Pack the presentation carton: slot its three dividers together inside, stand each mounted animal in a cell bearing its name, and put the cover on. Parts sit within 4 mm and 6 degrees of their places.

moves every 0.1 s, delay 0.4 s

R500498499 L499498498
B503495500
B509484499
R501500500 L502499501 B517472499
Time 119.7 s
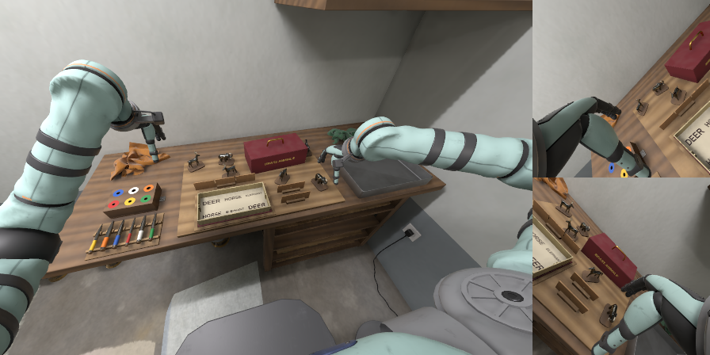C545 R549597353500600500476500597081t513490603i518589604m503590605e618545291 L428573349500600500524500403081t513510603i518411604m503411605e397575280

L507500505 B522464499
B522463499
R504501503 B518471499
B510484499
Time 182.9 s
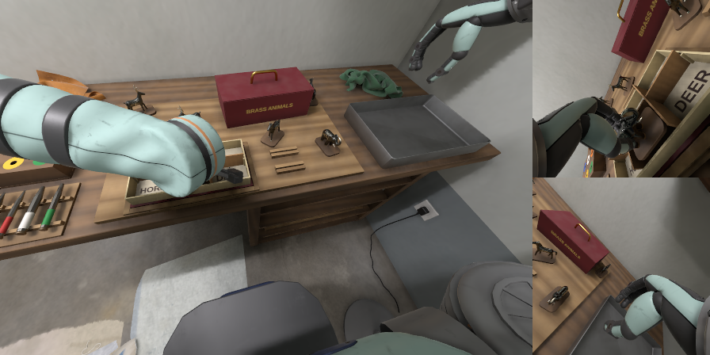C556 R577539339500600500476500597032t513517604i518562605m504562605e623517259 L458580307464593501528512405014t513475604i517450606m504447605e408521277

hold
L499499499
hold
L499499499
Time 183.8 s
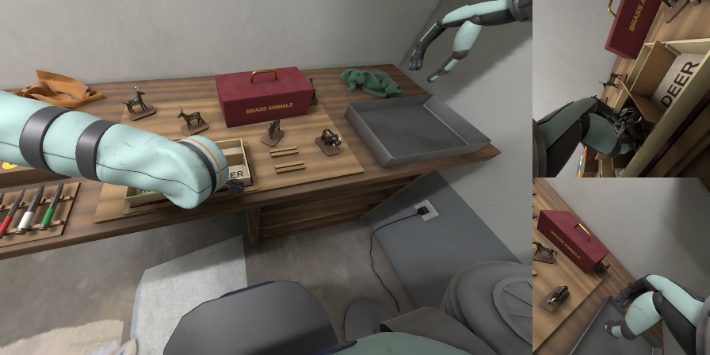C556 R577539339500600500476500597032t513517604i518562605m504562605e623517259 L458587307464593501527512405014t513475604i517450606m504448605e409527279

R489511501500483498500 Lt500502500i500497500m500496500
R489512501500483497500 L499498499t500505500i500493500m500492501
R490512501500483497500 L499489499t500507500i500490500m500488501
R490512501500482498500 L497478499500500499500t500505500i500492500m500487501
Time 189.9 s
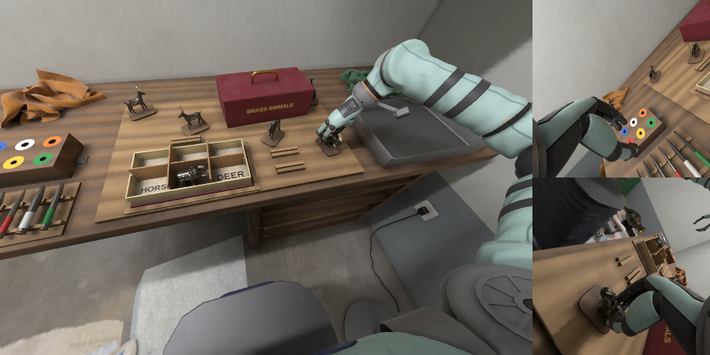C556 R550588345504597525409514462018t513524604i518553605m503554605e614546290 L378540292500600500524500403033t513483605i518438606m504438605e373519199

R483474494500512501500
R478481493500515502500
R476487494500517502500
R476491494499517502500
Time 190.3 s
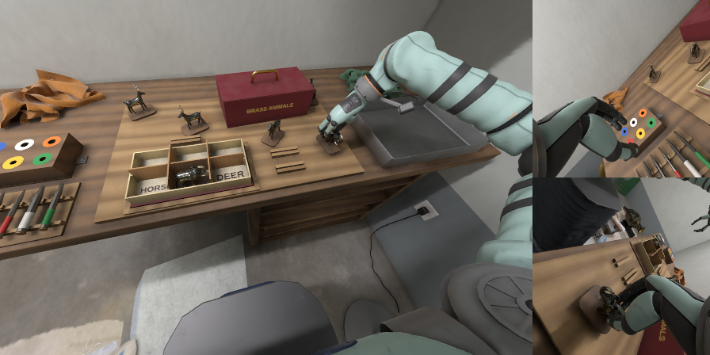C556 R550584345505597525408514463016t513525605i518553605m503554605e614544290 L378540292500600500524500403033t513483605i518438606m504438605e373519199

R476492493500517502500
R476491493500518502500
R476491493500518502500
R476492493500517502500
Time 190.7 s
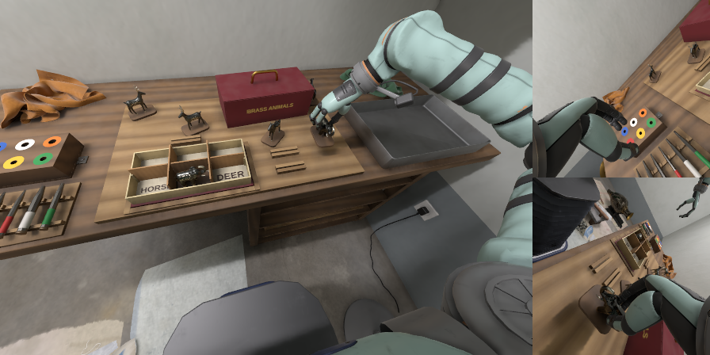C556 R541576343508597523402513483016t513525604i517553605m503554605e613541291 L378540292500600500524500403033t513483605i518438606m504438605e373519199

R476492493500517502500t499512496i500493498
R476491494500518502500
R476492493500517501500
R476492493500517501500
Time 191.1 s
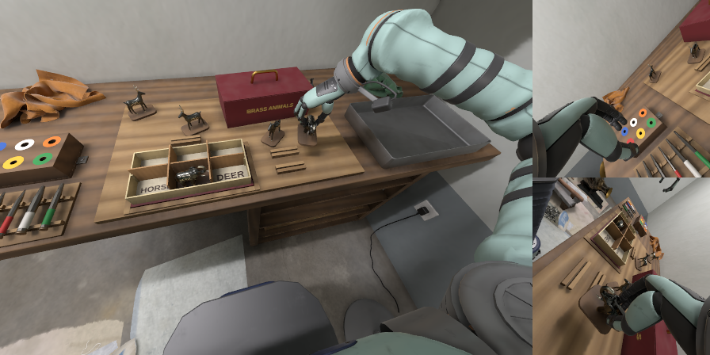C556 R530573341512597520401510510016t514525604i517553605m503554605e609539294 L378540292500600500524500403033t513483605i518438606m504438605e373519199

R476491493501518502500
R476491493501518502500
R476491493501517501500
R476491493501517501500
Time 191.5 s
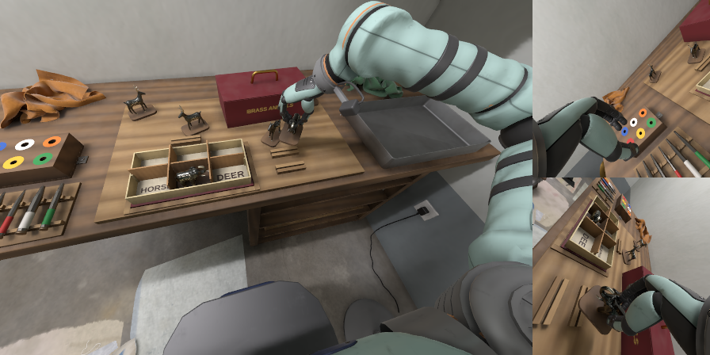C556 R519570338515597517407509535016t513525604i517553605m503554605e603537300 L378540292500600500524500403033t513483605i518438606m504438605e373519199

R476492493501518502500
R476491493501518502500
R477491494501517501500
R477491493501517501500
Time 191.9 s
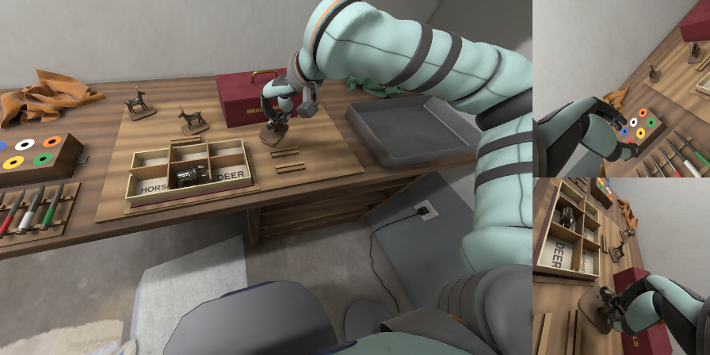C556 R509567336518597514419506559016t513525604i517553605m503554605e593533306 L378540292500600500524500403033t513483605i518438606m504438605e373519199

R477492493501517502500
R476492493502517502500
R477494493502518501500
R477499493501518501500
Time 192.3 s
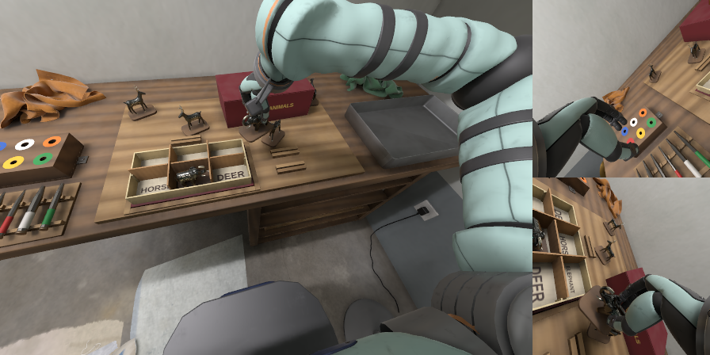C556 R498565333520598510438504578016t513525604i517553605m503554605e579526311 L378540292500600500524500403033t513483605i518438606m504438605e373519199

R478506494501516501500
R487516496501510501500
R497523498501504501500
R501519499
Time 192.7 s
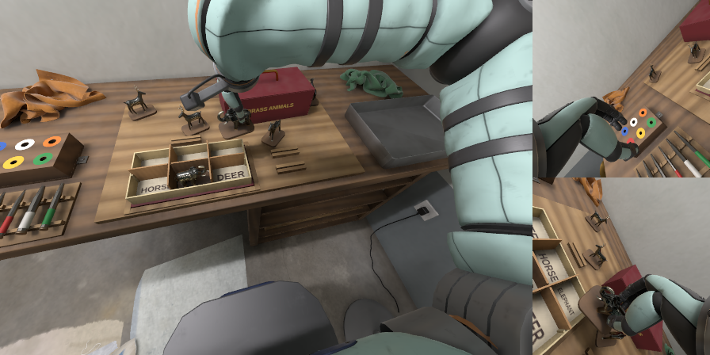C556 R487562331520598507461502592016t513525604i517553605m503554605e562518312 L378540292500600500524500403033t513483605i518438606m504438605e373519199

R502512499
R501504498
hold
R501498499
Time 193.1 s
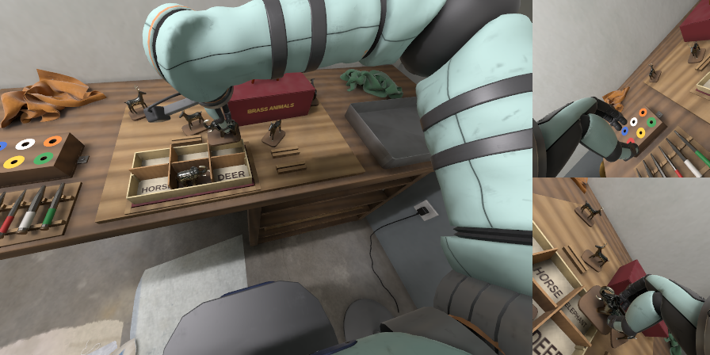C556 R481570329521598504477500597016t513525604i517553605m503554605e552517312 L378540292501600500524500403033t513483605i518438606m504438605e374519199

hold
hold
hold
R502498499
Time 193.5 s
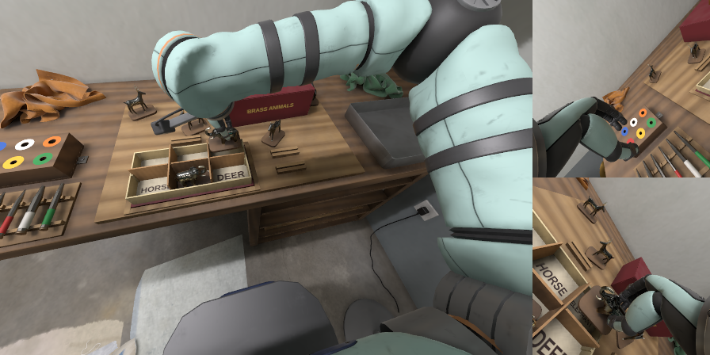C556 R480573329520598505477500597016t513525604i517553605m503554605e551519312 L378540292500600500524500403033t513483605i518438606m504438605e373519199

R503498499
hold
hold
R502498500496500500500
R503499500492500501500
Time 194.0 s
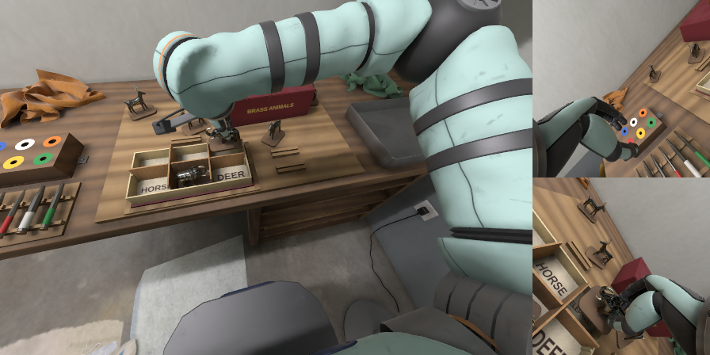C556 R481573329520598505477500597016t513525604i517553605m503554605e552519312 L378540292501600500524500403033t513483605i518438606m504438605e373519199

R503502500491501502500
R503506500492501502500
R502512500495500501500
R501517499
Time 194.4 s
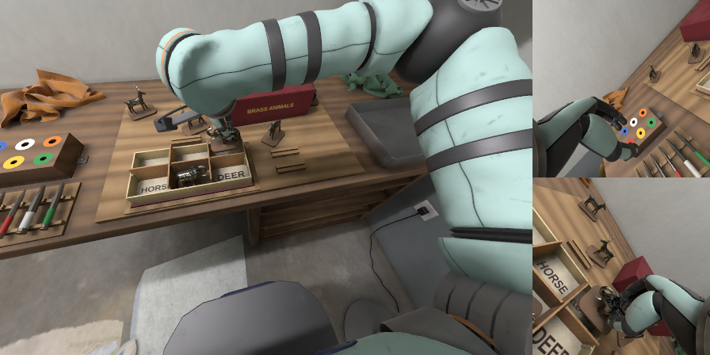C556 R481574329520598500477504597016t513525604i517553605m503554605e552519313 L378540292501600500524500403033t513483605i518438606m504438605e374519199

R501518499t499511497m501494498
R501515499e498516504
R501511499
R501507499
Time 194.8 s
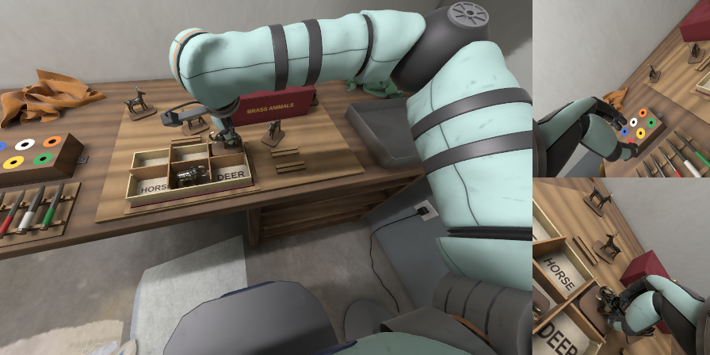C556 R482579329518598490477514596016t513525604i517553605m503554605e554523314 L378540292500600500524500403033t513483605i518438606m504438605e373519199

R501503499
hold
hold
R502500499
